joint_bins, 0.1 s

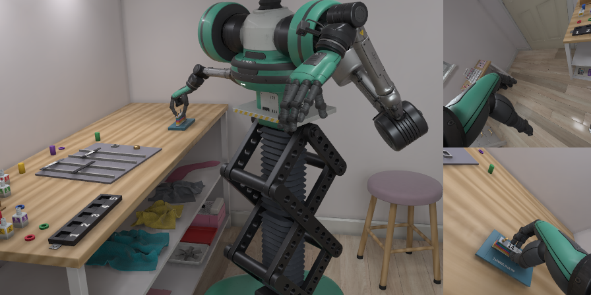R joints -46 21 89 65 81 -60 -53, -117 -753 63, 3 -3 -100, 67 -74 4, 13, tips 15 32 125, 24 61 125, 7 60 126, -10 43 56, -22 42 51. L joints -4 44 50 138 65 -109 9, 321 404 333, 0 0 -100, -100 0 0, 96, tips 15 12 123, 21 -106 124, 4 -106 125, -13 -107 122, -28 -104 102. Torso joints 298. Base. Camera 1012 1027 576, -58 -75 -31, -79 62 -4

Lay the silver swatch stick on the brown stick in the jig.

128 128 128 128 128 128 128 51 128 126 128 128 129 128 128 131 128 128 128 128 128 128 128 128 128 128 128 128 128 128 255 128 128 128 128 128 128 128 128 128 128 128 128 128 128 128 128 128 128 128
